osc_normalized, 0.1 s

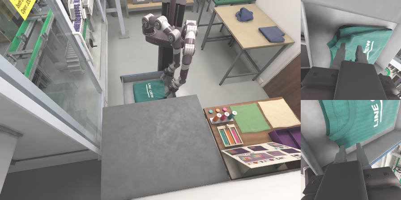R 316 27 98, 25 -51 -82, 36 -74 57, 28. L 503 110 97, 25 -51 -82, 36 -74 57, 28. Base. Camera 1328 173 1302, -50 -14 -85, -26 97 -1

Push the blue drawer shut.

[-0.006, 0.011, 0.017, 0.000, 0.000, 0.000, 0.41, -0.006, 0.013, 0.015, 0.000, 0.000, 0.000, 0.40, 0.000, 0.000, 0.000]
